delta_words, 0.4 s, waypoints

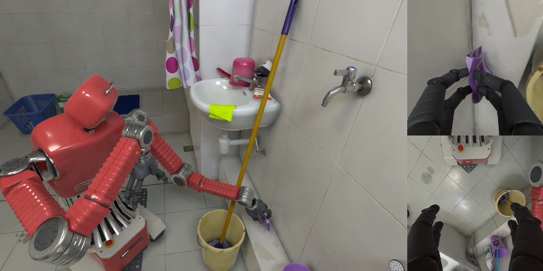R -201 594 589, 0 100 0, 59 0 81, 126, tips 18 -74 147, 18 74 147, -18 74 147, -18 -74 147. L 306 954 770, 50 83 24, -84 53 -10, 3, tips 16 2 145, 18 -17 146, -18 -8 147, -18 10 145. Camera 1284, 0 52 85, 100 0 0

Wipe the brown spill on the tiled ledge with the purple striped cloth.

L right 0 tipaway 0 close 3t503474482i500541474m500542468r500461473
